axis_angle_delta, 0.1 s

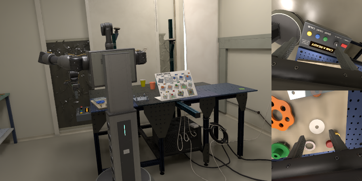R 625 -145 80, 0 -1 -100, 100 9 0, 62. L 413 264 148, 0 0 -100, 100 -2 0, 102. Base. Camera -1632 426 574, 92 -34 -20, -36 -93 -7

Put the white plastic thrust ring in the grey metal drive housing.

right position: 0.0 0.0 0.0
left position: 0.0 0.1 0.1; rotation: -0.06 0.16 0.99 0.9
base: 0.0 0.0 0.0
